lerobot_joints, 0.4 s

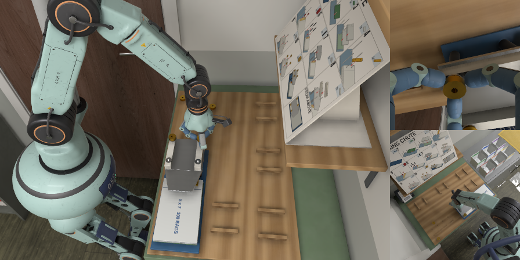R joints -12 15 121 -3 37 148, 378 85 99, 0 0 -100, -70 -72 0, 25, tips 0 -21 133, 18 10 133, -18 10 133. Torso joints 271. Base. Camera 482 -573 932, -12 64 -76, 99 11 -6
{"j1.pos": -12.3, "j2.pos": 14.8, "j3.pos": 120.9, "j4.pos": -2.7, "j5.pos": 36.5, "j6.pos": 148.4, "grip.pos": 17, "thumb_x.pos": 0.0, "thumb_y.pos": -20.6, "thumb_z.pos": 132.9, "index_x.pos": 17.7, "index_y.pos": 10.2, "index_z.pos": 132.7, "middle_x.pos": -17.7, "middle_y.pos": 9.6, "middle_z.pos": 132.6, "t1.pos": 270.7, "forward.pos": 0.0, "left.pos": 0.0, "turn_left.pos": 0.0}

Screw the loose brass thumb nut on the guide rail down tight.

{"j1.pos": -12.3, "j2.pos": 14.7, "j3.pos": 121.1, "j4.pos": -2.8, "j5.pos": 36.3, "j6.pos": 96.6, "grip.pos": 19, "thumb_x.pos": 0.0, "thumb_y.pos": -20.8, "thumb_z.pos": 132.8, "index_x.pos": 18.1, "index_y.pos": 10.4, "index_z.pos": 132.5, "middle_x.pos": -18.3, "middle_y.pos": 9.7, "middle_z.pos": 132.6, "t1.pos": 270.7, "forward.pos": 0.0, "left.pos": 0.0, "turn_left.pos": 0.0}
